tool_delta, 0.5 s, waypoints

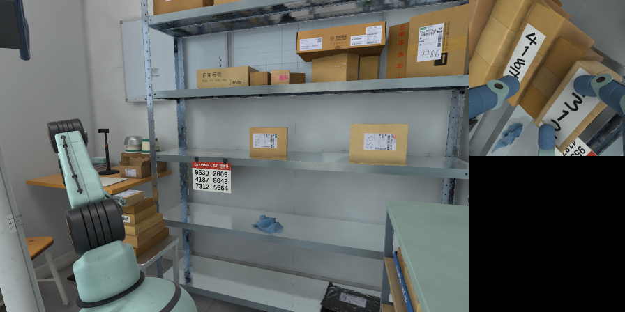R -591 448 1360, 28 56 78, 19 -83 53, 58, tips 0 -37 146, 32 18 147, -32 18 147. Base. Camera 1169, 0 15 99, 100 2 0

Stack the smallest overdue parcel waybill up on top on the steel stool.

R499533526500500500501t500500500i500501500m500501500 B500500500
